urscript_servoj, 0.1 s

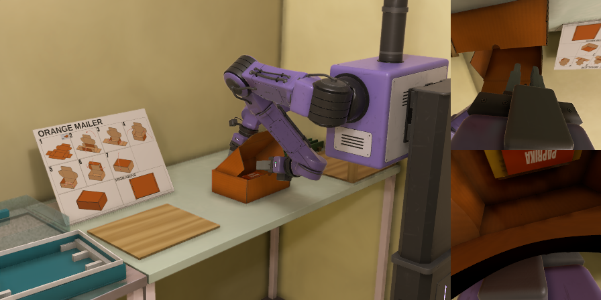R joints 80 16 75 58 72 62 26, 651 -69 873, 24 17 -96, -5 99 16, 69. L joints 100 0 34 124 -35 123 90, 438 35 948, 96 -13 -26, 20 95 26, 24. Torso joints 827. Base. Camera -733 1466 1554, 65 -70 -29, -73 -69 1
servoj([1.4006, 0.2733, 1.3037, 1.0048, 1.2604, 1.0823, 0.4522]) # right
rq_move(67) # right
servoj([1.7450, -0.0083, 0.6020, 2.1671, -0.6096, 2.1515, 1.5691]) # left
rq_move(190) # left
set_torso([0.827])
set_base([0.000, 0.000, 0.0000])

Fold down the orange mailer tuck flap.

servoj([1.3972, 0.2780, 1.3010, 1.0134, 1.2535, 1.0727, 0.4642]) # right
servoj([1.9170, 0.0299, 0.7315, 2.3071, -0.3476, 1.8604, 1.2691]) # left
rq_move(188) # left
set_base([0.000, 0.000, -0.0001])
